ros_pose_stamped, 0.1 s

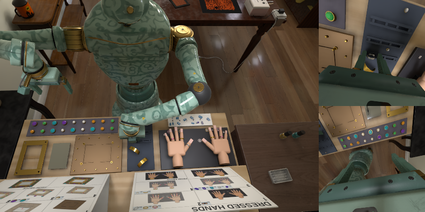R 368 -294 1045, 0 0 -100, 0 -100 0, 110. L 504 8 816, 0 0 -100, -3 100 0, 32. Base. Camera 784 75 1682, -47 7 -88, 5 100 5
right_pose: {position: {x: 0.3677, y: -0.2944, z: 1.0446}, orientation: {x: -1.000, y: 0.000, z: 0.001, w: 0.001}}
right_gripper: {position: 0.1100}
left_pose: {position: {x: 0.5042, y: 0.0085, z: 0.8159}, orientation: {x: -0.013, y: 1.000, z: 0.000, w: 0.000}}
left_gripper: {position: 0.0319}
base: {forward: 0.0000, left: 0.0000, turn_left: 0.000}

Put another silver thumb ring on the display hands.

right_pose: {position: {x: 0.3676, y: -0.2941, z: 1.0447}, orientation: {x: -1.000, y: 0.000, z: 0.001, w: 0.001}}
left_pose: {position: {x: 0.5048, y: 0.0083, z: 0.8106}, orientation: {x: -0.012, y: 1.000, z: 0.000, w: 0.001}}
base: {forward: 0.0000, left: -0.0001, turn_left: 0.000}
